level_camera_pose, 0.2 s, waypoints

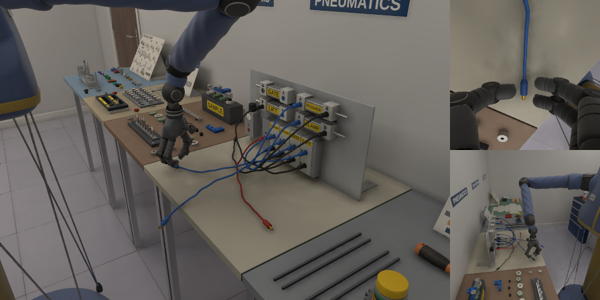R -195 604 1175, -4 100 3, -53 1 -85, 26, tips 0 -25 159, 15 23 160, -15 24 160. Base. Camera 639, -1 43 90, 100 3 0
R451651544496600503447501415026t500500500i500500500m500500500 B500500500

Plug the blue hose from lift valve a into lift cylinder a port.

R452651544495600503447500415026t500499500
